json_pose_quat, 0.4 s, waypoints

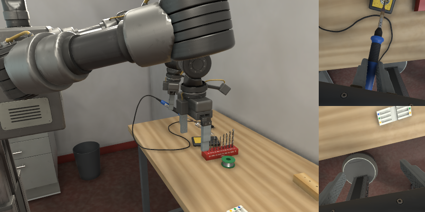R 459 -296 1105, 0 0 -100, 0 -100 0, 110. L 580 139 1043, -11 5 -99, -38 -93 -1, 18. Camera 153 -851 1416, 33 89 -32, 93 -36 -4
{"right": {"position": [0.459, -0.296, 1.105], "rotation": [0.000, 1.000, 0.000, 0.000], "gripper": 0.110}, "left": {"position": [0.580, 0.139, 1.043], "rotation": [0.014, -0.980, 0.191, 0.057], "gripper": 0.018}}

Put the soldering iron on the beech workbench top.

{"left": {"position": [0.567, 0.144, 1.052], "rotation": [0.015, -0.980, 0.190, 0.062], "gripper": 0.000}}
